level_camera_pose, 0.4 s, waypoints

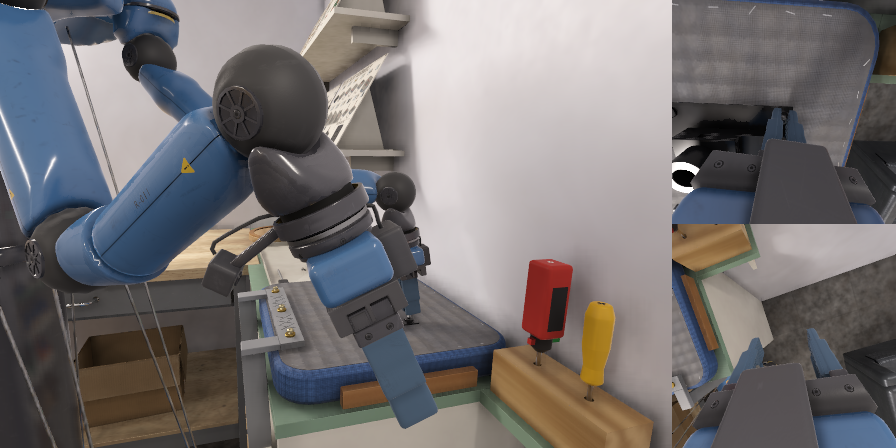R 50 169 275, 42 91 6, 13 0 -99, 64. L 147 281 693, 18 98 3, 13 0 -99, 10. Base. Camera 368, 0 17 98, 100 -1 0
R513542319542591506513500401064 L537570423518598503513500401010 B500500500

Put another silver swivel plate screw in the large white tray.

R512542319 L533558433522598500508499400000
